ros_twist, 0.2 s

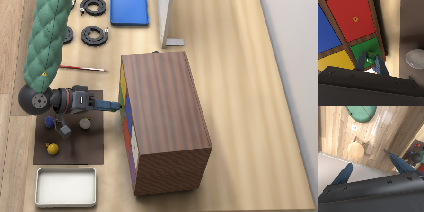R 542 48 399, 0 0 -100, 0 100 0, 110. L 819 559 72, 43 84 -31, -58 -1 -82, 28. Camera 1497 42 1222, -42 43 -80, 61 79 10

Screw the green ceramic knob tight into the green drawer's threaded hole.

right_twist: {linear: {x: -0.002, y: 0.001, z: 0.001}, angular: {x: 0.00, y: 0.00, z: 0.00}}
right_gripper: {position: 0.110}
left_twist: {linear: {x: -0.004, y: -0.002, z: 0.001}, angular: {x: -0.49, y: -0.89, z: 0.32}}
left_gripper: {position: 0.038}
